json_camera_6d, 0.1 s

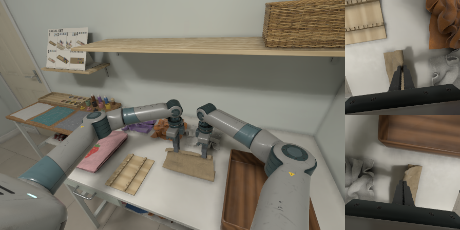R 164 207 841, 6 84 54, -37 53 -77, 2. L 24 187 893, 6 84 54, 37 -52 77, 8. Base. Camera 1533, -7 -84 -54
{"right": {"position": [0.164, 0.207, 0.841], "rotation": [0.928, 0.151, -0.340, -0.367, 0.525, -0.768], "gripper": 0.002}, "left": {"position": [0.024, 0.187, 0.893], "rotation": [-0.927, -0.150, 0.344, 0.369, -0.523, 0.768], "gripper": 0.008}, "base": [0.000, 0.000, 0.000]}

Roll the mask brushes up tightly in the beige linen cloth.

{"right": {"position": [0.174, 0.222, 0.871], "rotation": [0.928, 0.151, -0.340, -0.366, 0.532, -0.763], "gripper": 0.001}, "left": {"position": [0.032, 0.202, 0.922], "rotation": [-0.927, -0.150, 0.343, 0.369, -0.530, 0.764], "gripper": 0.008}, "base": [0.000, 0.000, 0.000]}
